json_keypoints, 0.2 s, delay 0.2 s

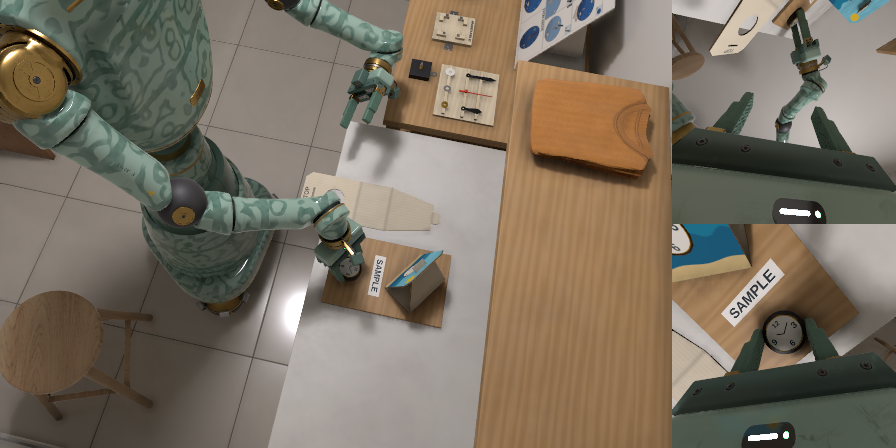R 541 -163 808, 31 -14 -94, -40 -91 0, 56. L 450 148 928, -5 -99 -16, 62 -15 77, 80. Base. Camera 626 -578 2029, -11 38 -92, 95 32 2
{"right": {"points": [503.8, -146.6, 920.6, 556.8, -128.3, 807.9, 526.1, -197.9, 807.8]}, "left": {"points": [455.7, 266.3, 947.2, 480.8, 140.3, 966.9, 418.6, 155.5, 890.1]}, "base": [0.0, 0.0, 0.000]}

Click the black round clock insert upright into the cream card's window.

{"right": {"points": [503.2, -146.2, 937.8, 554.3, -132.4, 825.1, 527.5, -192.8, 825.0]}, "left": {"points": [459.6, 261.9, 950.9, 479.4, 135.4, 973.8, 426.0, 151.6, 890.9]}}
